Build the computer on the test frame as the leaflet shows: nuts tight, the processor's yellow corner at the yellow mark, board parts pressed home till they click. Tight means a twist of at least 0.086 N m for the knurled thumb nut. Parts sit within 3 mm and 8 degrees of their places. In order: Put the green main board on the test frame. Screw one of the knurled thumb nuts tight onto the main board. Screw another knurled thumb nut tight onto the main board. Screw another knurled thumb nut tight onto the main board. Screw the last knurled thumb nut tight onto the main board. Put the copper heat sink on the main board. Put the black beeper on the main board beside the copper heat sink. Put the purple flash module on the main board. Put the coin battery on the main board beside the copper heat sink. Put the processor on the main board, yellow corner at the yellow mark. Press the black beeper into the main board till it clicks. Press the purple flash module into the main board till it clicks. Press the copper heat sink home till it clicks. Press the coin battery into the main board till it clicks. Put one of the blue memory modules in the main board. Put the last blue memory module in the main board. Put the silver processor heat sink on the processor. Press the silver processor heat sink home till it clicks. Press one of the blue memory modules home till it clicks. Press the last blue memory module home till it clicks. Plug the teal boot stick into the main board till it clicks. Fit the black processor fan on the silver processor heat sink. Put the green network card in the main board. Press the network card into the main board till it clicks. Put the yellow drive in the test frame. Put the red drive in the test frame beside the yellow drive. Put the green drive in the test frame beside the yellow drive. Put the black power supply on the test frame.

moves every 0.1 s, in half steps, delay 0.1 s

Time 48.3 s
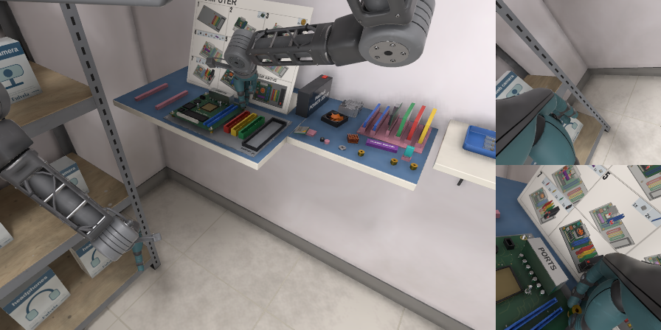C540 R499612461499600499534501594005t514537624i524556625m505556624r490541562e557540382 L427682376500600500534500406096t515512623i521394624m504394625r487393622e387558360

R502496501501582498500t500498500i499501500m501502500
R502498501501520498500t500497500i500504500m501505500
R501498502501456498500t500496500i500504500m500505500
R502500501501410498500t500497500m500503500e578452494
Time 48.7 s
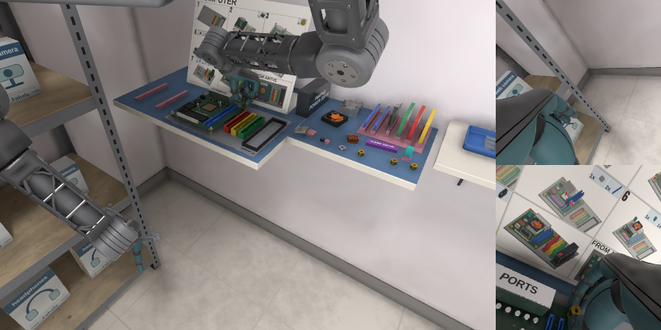C540 R499611461500600500565500576011t513533624i524559625m506560624r490541563e552543382 L426682376499600500534500406096t515512623i521394624m504394625r487393622e386559360

R500500500500388500500
R498500499499380502500i500501500m500501500
R499500498499382502500t502505501i499496501m500497501r500500503e571424514
R499498498499394502500t502504501
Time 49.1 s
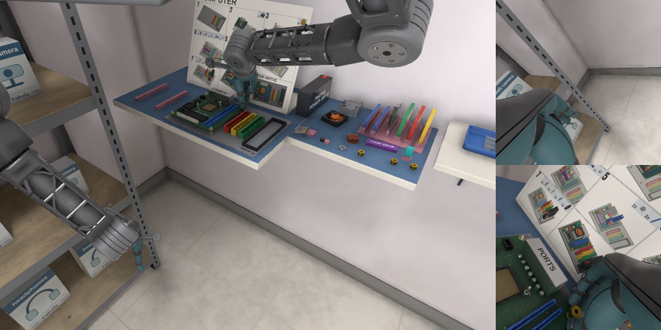C540 R499612461501600499493501600016t513531624i524561625m506562625r490541563e569530383 L427682376500600500534500406096t515512623i521394624m504394625r487393622e387558360

R500498500501418502500t501505500i500496500m500496500
R499500502501480502500t501505498i500497499m500498499
R499500502499544502500t501516494i499493497m500495497r500500498e485534479
R498500501499590502500t501524490i498490495m499491495r500500497
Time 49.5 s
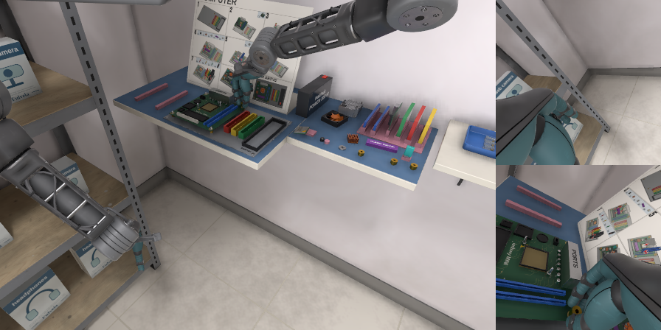C540 R499612461500600500459500591009t516534625i524557626m506559625r490541566e571526384 L427682376500600500534500406096t515512623i521394624m504394625r487393622e387558360

R501498502500612500500t502526489i497488495m499488494e442572476
R503496503501620498500r500500497
R503496503501618498500t502519492i498492497m500490495
R506496502501606498500t500506498i500498499m500497499r500500501e412554512
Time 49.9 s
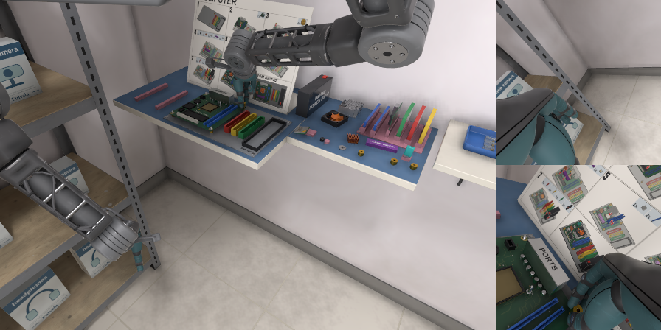C540 R499612461499600499535501594005t516537624i523555624m505559625r490541562e556541381 L427682376499600500534500406096t515512623i521394624m504394625r487393622e387558360

R506496500501580498500t499499500i501501500m500501500
R504498499501518498500t499496500i500503500m500503500
R504498499501454498500i500503500m500504500
R504500499501408498500e581454492
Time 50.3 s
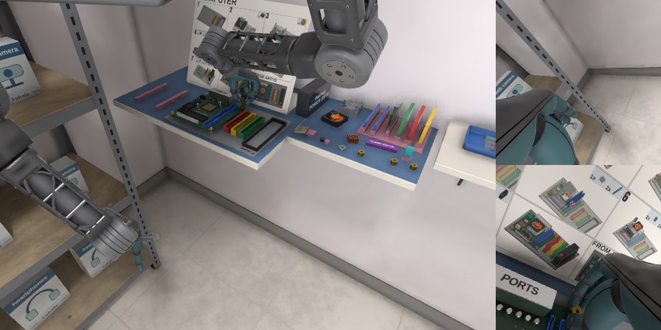C540 R499611461499600500566500575011t516533624i524558625m506561625r490541564e552544382 L427682376499600500534500406096t515512623i521394624m504394625r487393622e387558360

R500502500500388500500m500501500
R498500499500380500500i500501500m500499500
R497500497499380502500t499499501i500498501m501496501r500500502e574422517
R499500498499392502500
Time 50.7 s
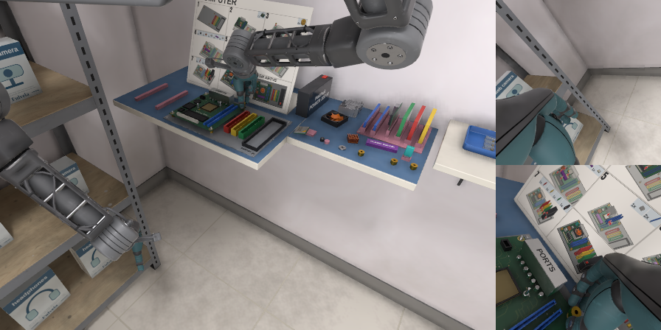C540 R499612461501600500494500600014t515532624i524560625m506563625r490541564e569530382 L427682376500600500534500406096t515512623i521394624m504394625r487393622e387558360

R500498500499416502500t500499500m501495500
R499498498499478502500t501505499i499498499m500498499
R499498498499544502500t501515496i498494498m499494497r500500498
R497502495499590502500t502524492i498489496m499491495r500500497e462566463
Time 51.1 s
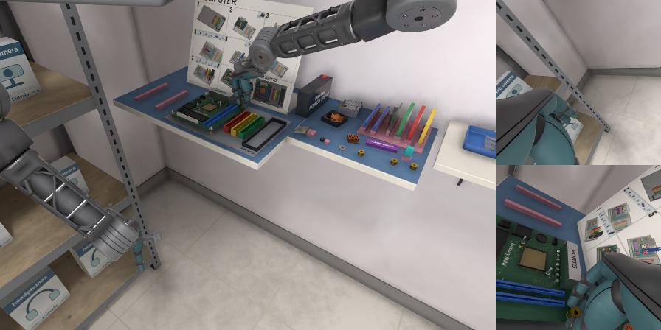C540 R500611461501600500459500591010t515532624i524557625m507558625r490541566e571526384 L427682376500600500534500406096t515512623i521394624m504394625r487393622e387559360

R498500499500610500500t504527489i497485494m499488494
R499498502502620501500r500500497e422572490
R501498502502620499500r500500497
R502498501501606498500
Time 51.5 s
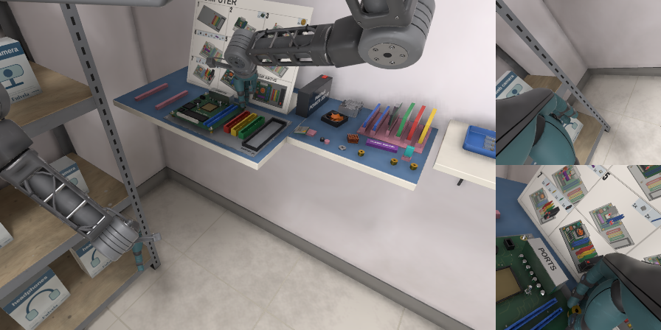C540 R499611461499600500535501594005t514536624i524556625m506557624r490541562e557541381 L427682376500600500534500406096t515512623i521394624m504394625r487393622e387558360

R502498501501586498500r500500497e422540515
R502498499501552498500t503518494i498489496m500492497
Rt502516494i498490496m500494497r500501497
Rt502515494i498491496
